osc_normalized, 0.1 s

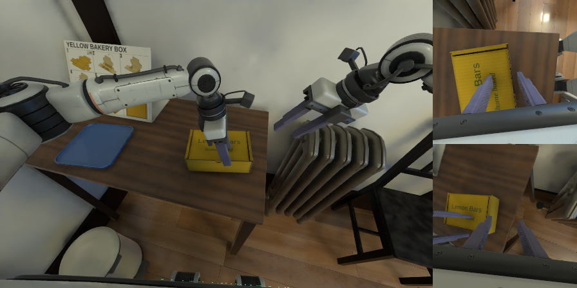R 505 -191 939, 29 37 -89, 1 -93 -38, 60. L 465 -14 864, 1 -24 -97, -100 -2 0, 58. Base. Head 3 49. Camera 148 4 1268, 66 3 -75, 5 -100 0

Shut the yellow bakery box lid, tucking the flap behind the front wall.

[0.000, 0.000, 0.000, 0.000, 0.000, 0.000, 0.06, 0.005, 0.021, 0.084, 0.000, 0.005, -0.001, 0.03, 0.000, 0.000, 0.000, 0.000, 0.000]
